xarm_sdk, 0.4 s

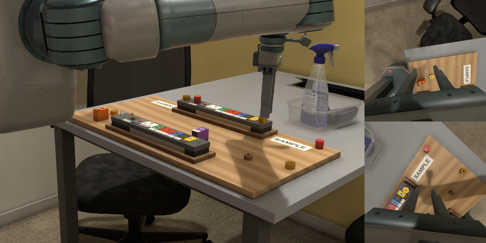R 690 -95 112, -1 1 -100, -82 -58 1, 40. L 451 459 165, 0 0 -100, 99 11 0, 56. Camera -300 -988 497, 59 75 -30, 79 -61 2
right.set_servo_cartesian([689.8, -95.4, 112.2, 179.7, 0.6, -54.9])
right.set_gripper_position(266)
left.set_servo_cartesian([450.6, 459.5, 164.9, -179.9, -0.1, 96.4])
left.set_gripper_position(369)

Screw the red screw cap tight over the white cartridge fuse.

right.set_servo_cartesian([773.4, -191.8, 89.2, 180.0, 0.2, -47.7])
left.set_servo_cartesian([450.6, 459.6, 164.8, -179.9, -0.2, 96.4])
